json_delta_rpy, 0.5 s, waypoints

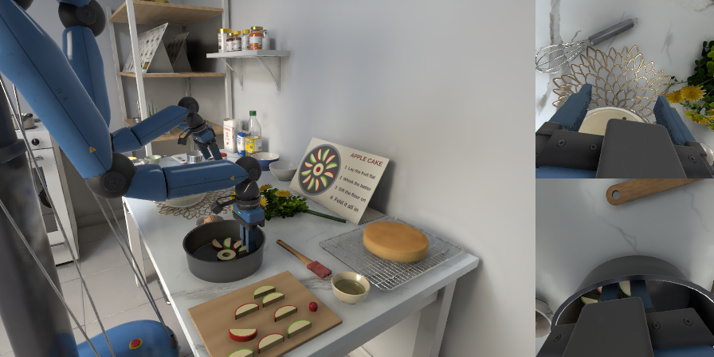R 492 -74 22, 0 0 -100, 34 -94 0, 19. L 421 377 156, 35 16 -92, 43 -90 0, 94. Base. Camera 381 -851 502, 20 92 -34, 98 -21 0

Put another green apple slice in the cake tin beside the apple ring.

{"right": {"position": {"x": 0.1, "y": 0.5, "z": 11.7}, "grip": 0.36}, "left": {"position": {"x": -0.1, "y": 0.2, "z": -0.1}}}
